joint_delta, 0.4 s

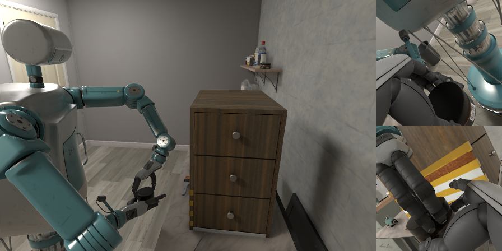R joints 49 29 -119 101 -67 -69 -162, 363 11 108, 32 92 -22, 95 -31 11, 83, tips 16 19 124, 27 140 102, 2 93 126. L joints 100 6 -131 79 -30 57 68, 373 14 136, -2 -1 -100, 87 50 -2, 63, tips 16 -8 124, 21 -86 125, 4 -86 125. Torso joints 320. Camera 333 -783 667, 26 92 -30, 96 -27 0

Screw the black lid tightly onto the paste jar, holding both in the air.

R499500500499499499499485t499528493i500500500m503472495 L386399659347214842265485t502458490i499529495m501516497
